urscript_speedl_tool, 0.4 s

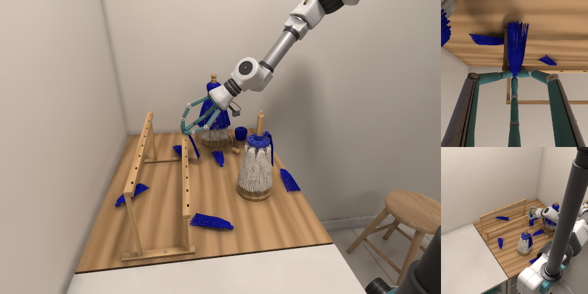R -121 379 795, -75 66 -10, -21 -37 -90, 7, tips 0 -11 199, 9 7 199, -6 4 198. Base. Camera 518, 0 49 87, 100 -1 0

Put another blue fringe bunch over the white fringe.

speedl(in_tool([-0.019, 0.013, -0.023, 0.00, 0.00, 0.00]), a=5)
rq_move(255)
set_thumb([0.000, -0.001, 0.000])
set_index([0.005, 0.002, 0.002])
set_middle([-0.006, 0.003, 0.002])
set_base([0.000, 0.000, 0.000])
